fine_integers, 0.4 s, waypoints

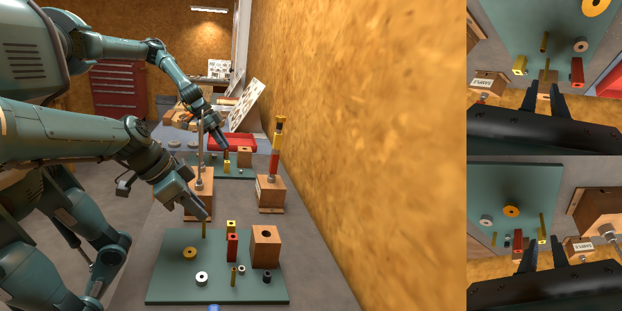R 481 -173 892, 58 15 -80, -24 97 0, 24. L 542 215 891, 58 -17 -80, 28 96 -1, 22. Base. Camera 507 -587 1203, 8 91 -40, 100 -6 7
48119,-17253,89179,-3083,24856,1025,2385,54234,21471,89127,3527,24754,-1274,2210,0,0,0

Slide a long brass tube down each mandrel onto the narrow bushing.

48906,-16864,85870,-3220,24824,1077,2385,55057,21119,85949,3428,24675,-1112,2210,2,0,1
